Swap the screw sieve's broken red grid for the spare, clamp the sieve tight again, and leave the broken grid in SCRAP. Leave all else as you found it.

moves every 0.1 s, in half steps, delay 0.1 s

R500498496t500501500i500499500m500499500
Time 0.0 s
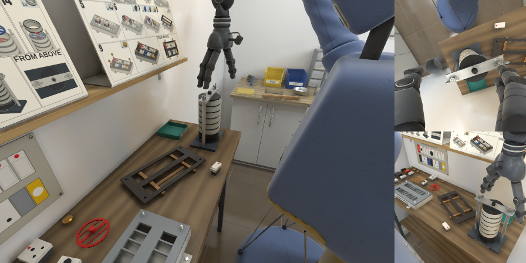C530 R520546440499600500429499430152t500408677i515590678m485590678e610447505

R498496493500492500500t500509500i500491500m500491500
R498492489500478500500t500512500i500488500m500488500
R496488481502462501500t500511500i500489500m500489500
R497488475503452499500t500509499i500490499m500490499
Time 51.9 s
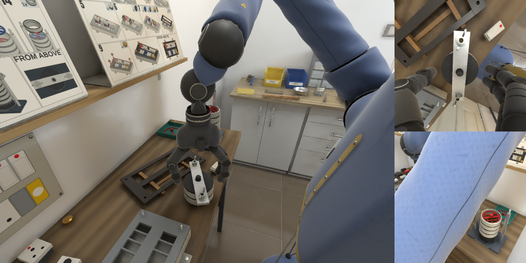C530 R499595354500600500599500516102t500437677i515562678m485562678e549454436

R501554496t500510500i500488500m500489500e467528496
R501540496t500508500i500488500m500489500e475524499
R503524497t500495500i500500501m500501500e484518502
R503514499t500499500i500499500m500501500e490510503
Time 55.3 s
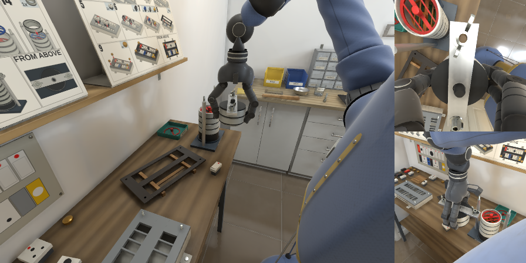C530 R530567405499600499598501483081t500446677i515550678m485549678e612448475

R478470601503516499500e540512520
R446480590503516497500e497508507
R422488573503514499500e463502496
R414498550503510499500e445500492
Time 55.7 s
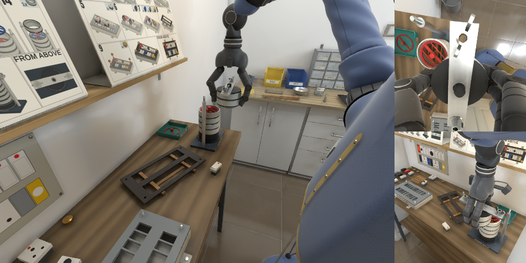C530 R526561425500600499596500471081t500446677i515550678m485549678e621451479

R427506534504508500500e443502493
R455516517e460508499
R481518504e481510505
R496512499501500503500e493508506
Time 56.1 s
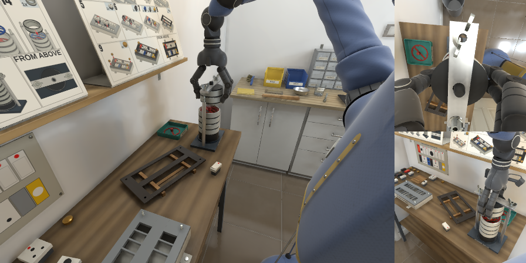C530 R512562434501600499594499466081t500446677i515550678m485549678e611452478

hold
hold
hold
R501500496
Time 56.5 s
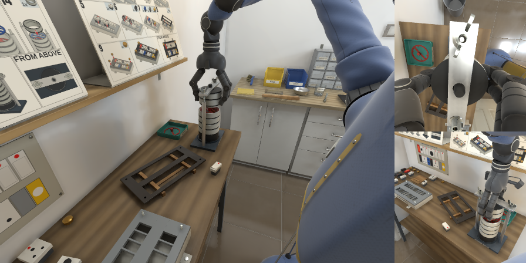C530 R511565434500600500594500466081t500446677i515550678m485549678e610452478

R501504496
R501506496
R501506498
hold
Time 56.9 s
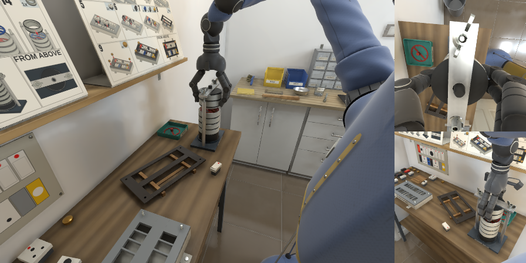C530 R511566434500600500594500466081t500446677i515550678m485549678e609453479

hold
R500496496
hold
hold
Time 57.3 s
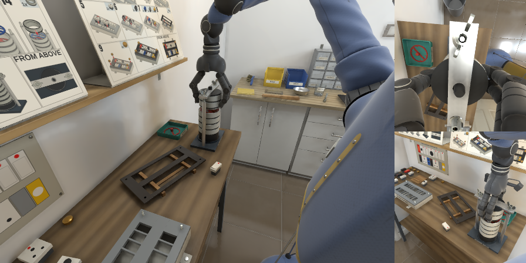C530 R511567434500600500594500466081t500446677i515550678m485549678e609453479

hold
R501496498
R501498498
R501502498
R501504498
